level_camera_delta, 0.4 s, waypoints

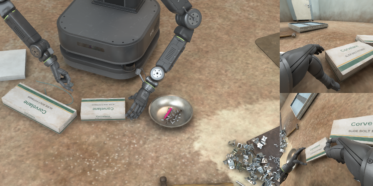R -285 1333 1421, 95 32 1, -22 64 -73, 0, tips 27 66 80, 25 93 102, 5 34 54, -8 32 49, -18 32 46. L -43 1448 1356, -66 75 -1, 7 8 99, 81, tips 13 21 97, 17 -99 97, 3 -100 98, -11 -102 96, -24 -98 78. Camera 1482, 1 71 71, 100 -1 0

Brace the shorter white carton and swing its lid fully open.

R510565505502504489500t500500500i500500500m500500500r500500500l500500500 L479509500509488501500t500501500i500500500m500501501r500502501l500501501
